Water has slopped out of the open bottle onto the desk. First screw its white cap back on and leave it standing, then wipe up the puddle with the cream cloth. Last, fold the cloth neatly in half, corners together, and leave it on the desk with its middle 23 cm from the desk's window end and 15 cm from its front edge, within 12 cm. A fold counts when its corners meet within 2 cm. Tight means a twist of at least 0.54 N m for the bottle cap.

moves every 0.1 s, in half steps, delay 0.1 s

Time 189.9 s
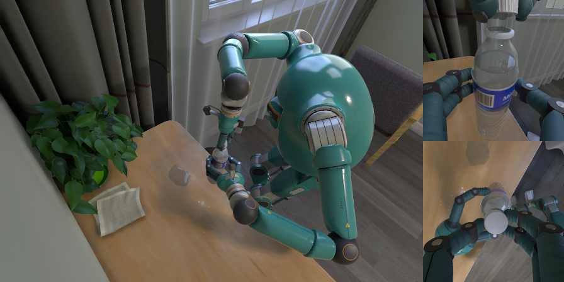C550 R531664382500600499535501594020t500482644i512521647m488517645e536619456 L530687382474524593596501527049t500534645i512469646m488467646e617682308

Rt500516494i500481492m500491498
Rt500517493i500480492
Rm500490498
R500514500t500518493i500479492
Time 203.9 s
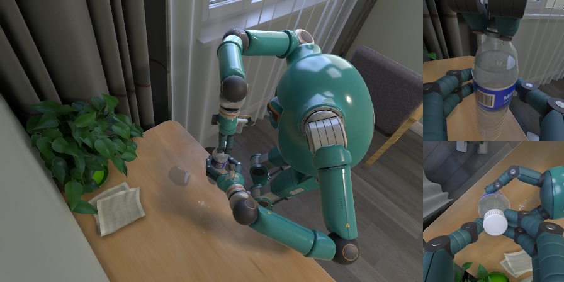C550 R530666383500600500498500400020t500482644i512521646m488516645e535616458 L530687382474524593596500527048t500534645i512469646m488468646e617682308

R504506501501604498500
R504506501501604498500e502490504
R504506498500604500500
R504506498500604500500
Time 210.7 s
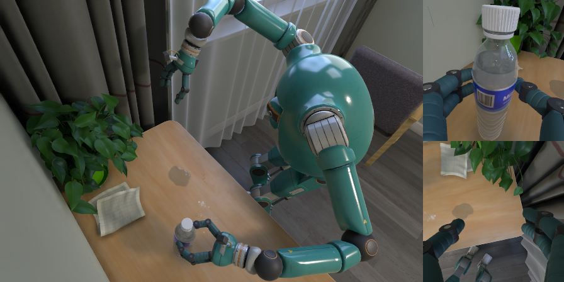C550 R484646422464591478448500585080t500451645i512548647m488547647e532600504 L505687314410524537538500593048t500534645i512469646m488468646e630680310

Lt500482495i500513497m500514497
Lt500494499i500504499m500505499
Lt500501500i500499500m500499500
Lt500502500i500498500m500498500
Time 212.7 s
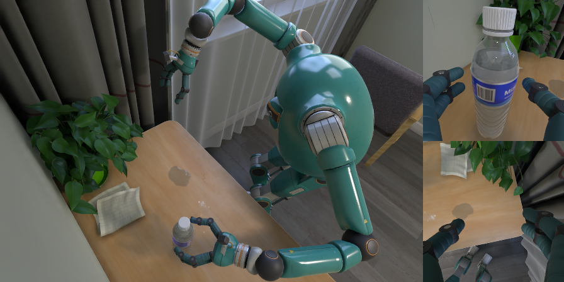C550 R484646422464591478448500585080t500451645i512548647m488547647e532600504 L506687313410524537538500593080t500549646i512452646m488452646e631679311

L570482476498500499500
L579484488498504496500
L580488511497508495500e561476524
L565498556497516492500
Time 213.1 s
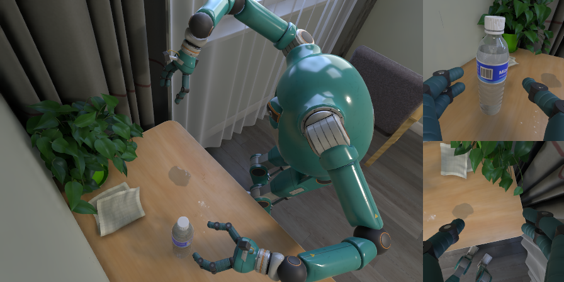C550 R484646422464591478448500585080t500451645i512548647m488547647e532600504 L520684309411525537538500592080t500549646i512452646m488452646e642678315

L543508597493520489500
L503514616493514486500
L468512612495506485500
L448510592496500486500
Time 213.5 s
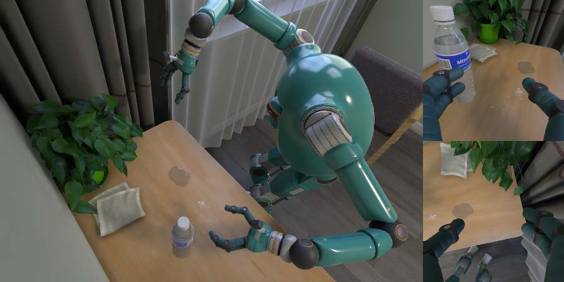C550 R484646422464591478448500585080t500451645i512548647m488547647e532600504 L530685327417534545548500588080t500549646i512452646m488452646e651671317

L443508570498496490500
L442506561497494492500
L445504555497492492500e420474455
L443504548499490492500e421540482
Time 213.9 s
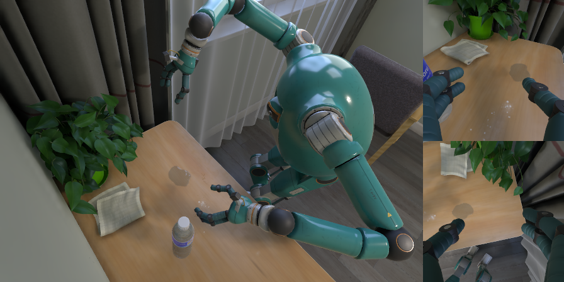C550 R484646422464591478448500585080t500451645i512548647m488547647e532600504 L518687343420542542546499589080t500549646i512452646m488452646e638657304

L439504540499486492500e416558491
L433506538499484486500e395532484
L422508536498478477500e365498477
L412510535499474473500e339464479
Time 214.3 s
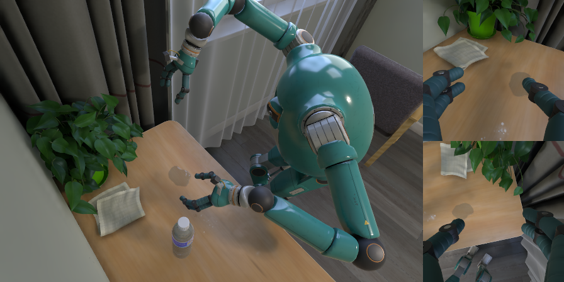C550 R484646422464591478448500585080t500451645i512548647m488547647e532600504 L505688353420549534538497592080t500549646i512452646m488452646e619665300

L417510524499470473500e346442487
L430508508500470476500e371444500
L436506501500470476500e390464511
L439508495500466476500e394488525
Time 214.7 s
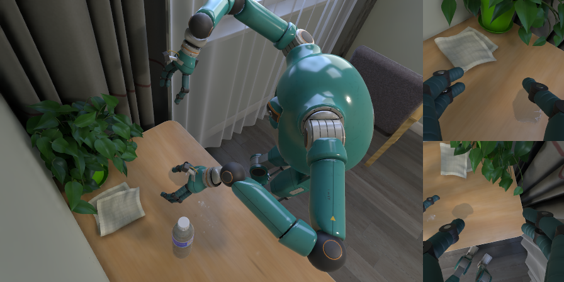C550 R484646422464591478448500585080t500451645i512548647m488547647e532600504 L488691357425564517517494598080t500549646i512452646m488452646e588656297

L437510488499462473500e397514538
L432512484499458473500
L429512481496452473500
L428516480492450475500
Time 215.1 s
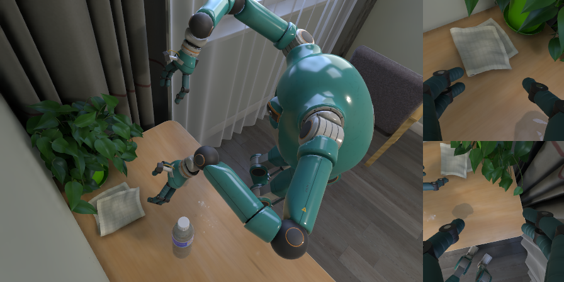C550 R484646422464591478448500585080t500451645i512548647m488547647e532600504 L474693354437577497488494599080t500549646i512452646m488452646e565657305

L432514481491452479500
L443512483490458487500
L458508488492468491500
L472504492494480495500
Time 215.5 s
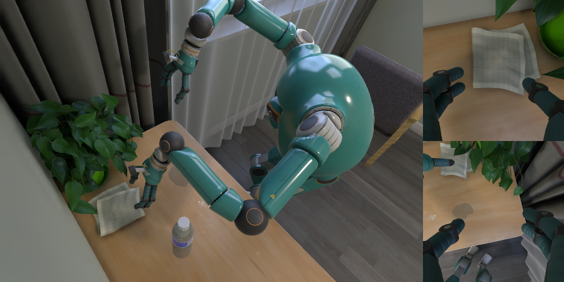C550 R484646422464591478448500585080t500451645i512548647m488547647e532600504 L461697349455585472454505589080t500549646i512452646m488452646e545662320

L487502497
hold
L500500500500500500500
hold
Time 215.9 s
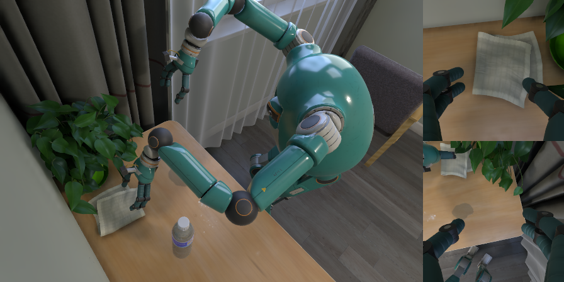C550 R484646422464591478448500585080t500451645i512548647m488547647e532600504 L457697348460585466447508584080t500549646i512452646m488452646e540662325

hold
L492522501t500495500i500505500m500506500
L483546501
L479564500t500496500i500505500
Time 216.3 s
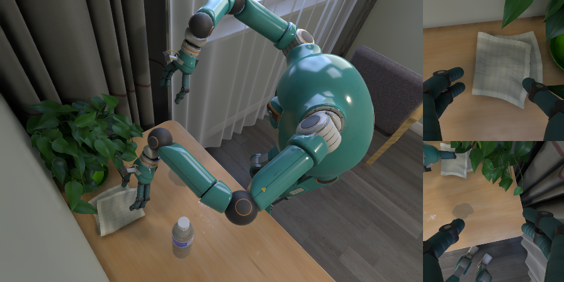C550 R484646422464591478448500585080t500451645i512548647m488547647e532600504 L456699348460585466447508584079t500549646i512452646m488453646e540662326

L477566502t500498500i500504500m500503500
L487558502t500498500
L496544505
L511532512t500498500i500502500m500503500
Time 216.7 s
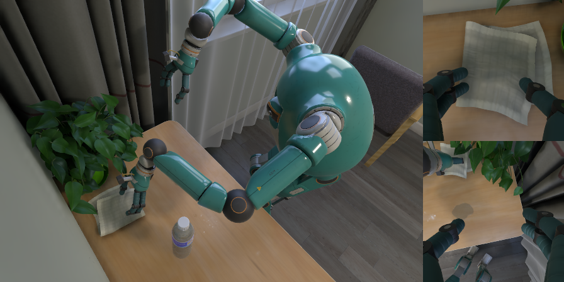C550 R484646422464591478448500585080t500451645i512548647m488547647e532600504 L453712349460585466447509584069t500544646i512458646m488458646e539667329

L523522522t500493499i500506500m500507500e510522501
L543510539501500498500t500498500i500502500m500502500e513522500
L558504555503500497500t500494500i500505500m500504500e513516498
L567502563503500497500t500495500i500505500m500505500e506500492
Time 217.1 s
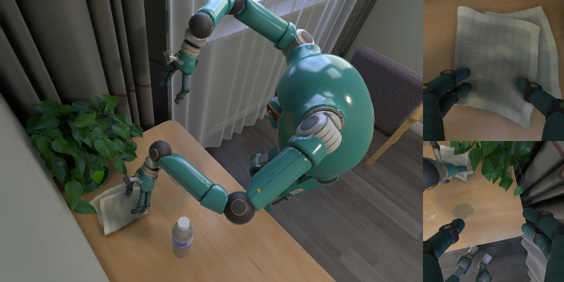C550 R484646422464591478448500585080t500451645i512548647m488547647e532600504 L457717354460585466447508584061t500540645i512461646m488462646e541671330

L569504564503500497500t500496500i500504500m500504500e499488492
L567502563501500496500i500503500m500504500e494484495
L563502559502500494500t500499500i500502500e492486501
L560504553e489482501
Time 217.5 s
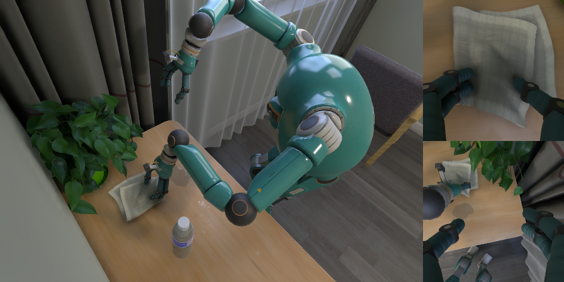C550 R484646422464591478448500585080t500451645i512548647m488547647e532600504 L471717367461586467447508585054t500536645i512465646m488465646e542670328

L555502550503500497500e485474503
L552502544504500495500e483472504
L547504543e485480508
L546504539503500497500e485488511
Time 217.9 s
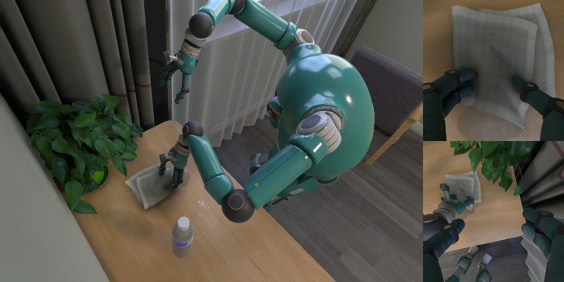C550 R484646422464591478448500585080t500451645i512548647m488547647e532600504 L482717376462587468447508585052t500535645i512466646m488466646e539665329

L544502538503500497500e484488513
L543504536e483486514
L541504538504500495500e482484518
L541504538e480486520
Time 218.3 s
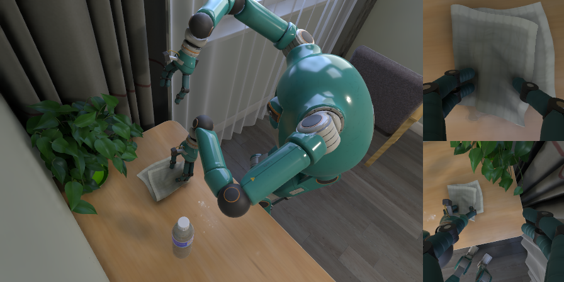C550 R484646422464591478448500585080t500451645i512548647m488547647e532600504 L492717385463588470448507585052t500535645i512467646m488466646e535662331

L544504538501500496500e479488524
L544504538501500496500e479486524
L544504535504500495500e481484523
L542504525e484482515
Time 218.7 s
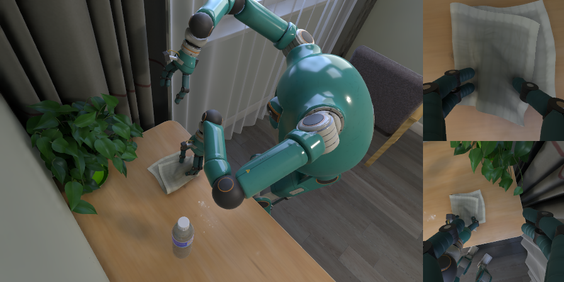C550 R484646422464591478448500585080t500451645i512548647m488547647e532600504 L501717393465589471448508585052t500535645i512467646m488466646e531659336

L541504514503500497500e491482508
L535504493503500497500e503484490
L528504474m500500501
L515504460501500496500
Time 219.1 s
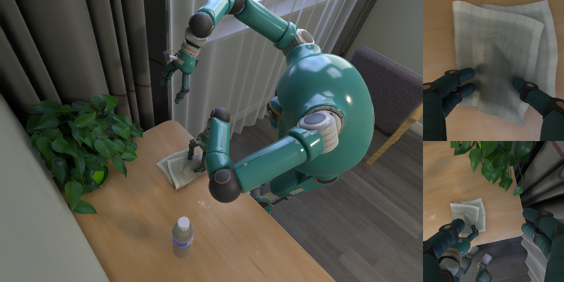C550 R484646422464591478448500585080t500451645i512548647m488547647e532600504 L509717396466590472448507585051t500535645i512467646m488468646e529655337

L499504455
L478504455500498500500i500501500m500497501
L461504453497498503500
L451504453
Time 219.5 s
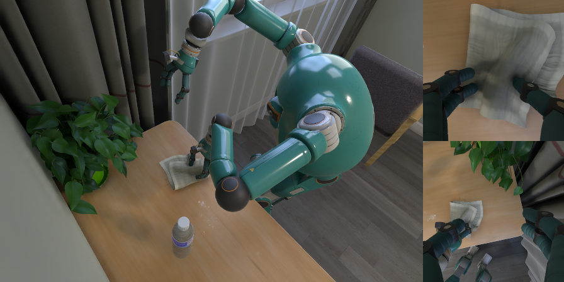C550 R484646422464591478448500585080t500451645i512548647m488547647e532600504 L510717389468591473448507585050t500536645i512467646m488471646e534652330

L448504453497500503500
L447504452496500505500
L448502450
L449502449497500503500
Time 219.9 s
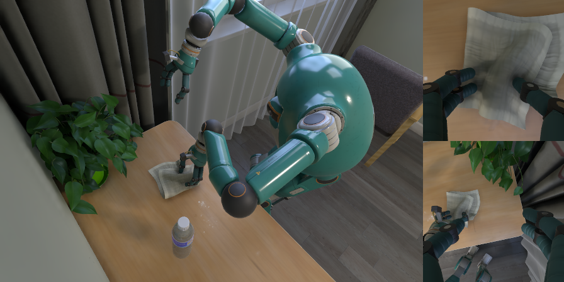C550 R484646422464591478448500585080t500451645i512548647m488547647e532600504 L499717379466589471448508585050t500535645i512467647m488470646e537649325

L449504446496500505500
L450502444
L453500444497500503500
L459488452499500504500
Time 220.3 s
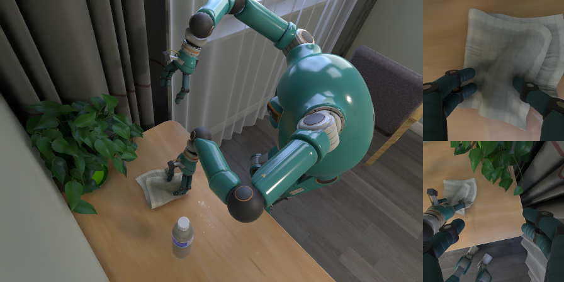C550 R484646422464591478448500585080t500451645i512548647m488547647e532600504 L489717369464588469448508585050t500535645i512467647m488469646e540646320

L469470466499500504500
L480448483
L493434496t500503500i500496500m500495500
L499436504t500507500i500492500m500491500
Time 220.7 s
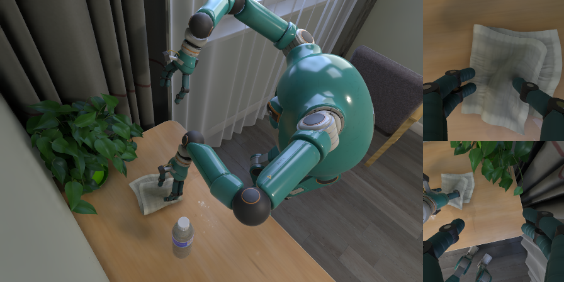C550 R484646422464591478448500585080t500451645i512548647m488547647e532600504 L483711361463587469447508585050t500535645i512467647m488468646e543642317

L499448504
L499470502
hold
hold
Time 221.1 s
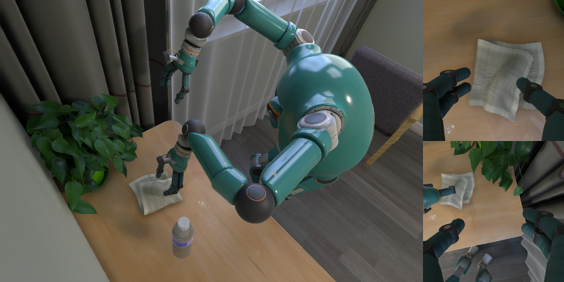C550 R484646422464591478448500585080t500451645i512548647m488547647e532600504 L483700362463587469447508585064t500541645i512460647m488460646e543637317

hold
L505516504
L509534508
L512552510
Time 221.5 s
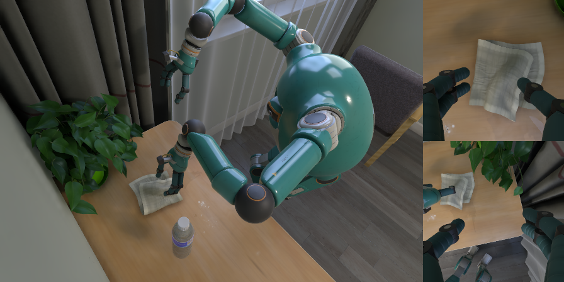C550 R484646422464591478448500585080t500451645i512548647m488547647e532600504 L483700362463587469447508585065t500542645i512460646m488460646e543637317

R500500500 L509556511
L508550506
L505538504
L502532501
